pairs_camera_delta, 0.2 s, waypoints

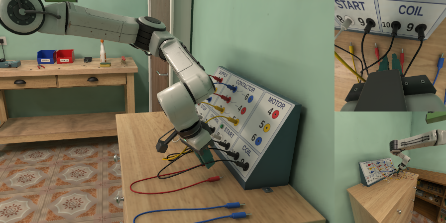R 113 140 821, 42 74 53, 50 30 -81, 13. Base. Camera 451, 1 -94 -33

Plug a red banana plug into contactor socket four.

position x=+3 y=+7 z=+18 rotation rx=-0.5 ry=+0.6 rz=-0.3 grip=+7 | base forward=+0 left=+0 turn_left=+0.0
